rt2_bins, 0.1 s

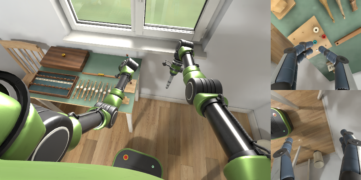R 681 -56 165, 9 1 -100, 99 -14 9, 126, tips 0 -75 146, 12 74 147, -12 74 147. L 636 266 68, -1 0 -100, 53 85 0, 14, tips 0 16 145, 12 -15 147, -12 -15 147. Camera 101 20 913, 48 15 -86, 29 -96 0

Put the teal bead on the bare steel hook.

0 128 128 128 128 128 128 0 128 128 128 128 128 128 128 128 128 128 128 127 128 128 128 226 128 128 128 128 128 128 128 128 128
